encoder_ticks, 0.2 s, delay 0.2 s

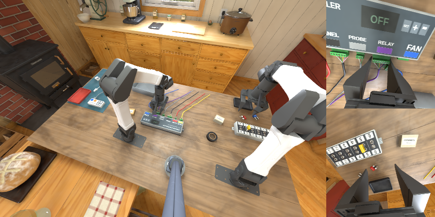R joints 1 27 72 84 91 4, 397 -295 121, -4 -1 -100, 6 100 -2, 72. L joints 20 7 120 56 90 22, 271 207 25, -5 2 -100, -3 100 3, 44. Camera -92 26 635, 54 21 -81, 35 -93 0
2055,2355,2864,3002,3080,2096,72,2276,2127,3415,2684,3077,2294,44

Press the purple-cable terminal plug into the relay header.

2119,2393,2819,2979,3056,2155,59,2278,2121,3391,2727,3075,2294,73
